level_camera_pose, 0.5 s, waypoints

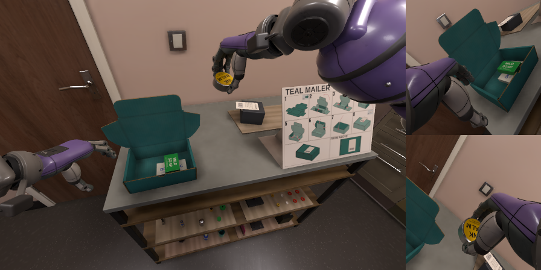R 55 142 393, -18 93 33, -45 -38 81, 48, tips 15 15 124, 21 78 125, 4 78 125, -13 72 122. L -274 328 246, 7 97 25, -27 26 -93, 79, tips 15 0 124, 21 -94 125, 4 -94 125, -12 -95 122. Base. Head -14 40. Camera 1312, 0 64 77, 100 0 0
R514536348482593533455462581048t500500500i500500500m500500500r500500500 L432582311507597525473526407079t500500500i500500500m500500500r500500500 B500500500 E500500

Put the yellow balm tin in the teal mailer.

R514536348482593533455462581033t501518497i500489498m500494499 L431582311i500501500 B506530494
